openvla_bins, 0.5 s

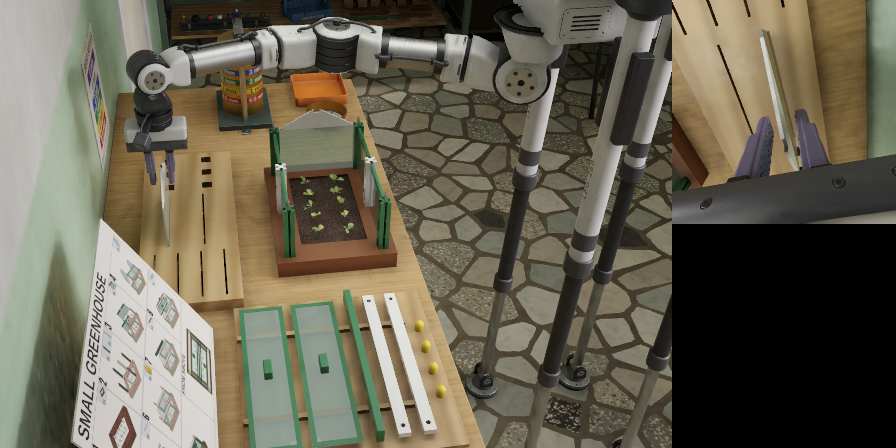R -338 -92 1557, -2 79 61, -99 7 -13, 24. Base. Camera 1013, 1 -79 -61

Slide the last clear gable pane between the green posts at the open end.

128 128 128 128 128 128 0 128 128 128
